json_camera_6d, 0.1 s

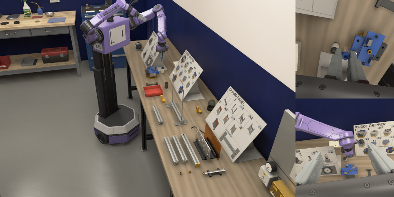R -40 -655 2077, 80 35 50, 28 52 -81, 94. L 128 -367 2322, 2 84 55, -96 18 -23, 17. Base. Camera 1138, -2 -84 -54
{"right": {"position": [-0.040, -0.655, 2.077], "rotation": [0.538, -0.781, -0.317, 0.279, 0.520, -0.807], "gripper": 0.094}, "left": {"position": [0.128, -0.367, 2.322], "rotation": [0.291, 0.519, -0.804, -0.956, 0.179, -0.231], "gripper": 0.017}, "base": [0.000, 0.000, 0.000]}

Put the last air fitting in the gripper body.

{"right": {"position": [-0.039, -0.655, 2.077], "rotation": [0.537, -0.781, -0.317, 0.279, 0.520, -0.807], "gripper": 0.094}, "left": {"position": [0.089, -0.331, 2.336], "rotation": [0.419, 0.486, -0.767, -0.908, 0.241, -0.343], "gripper": 0.000}, "base": [0.000, 0.000, 0.000]}
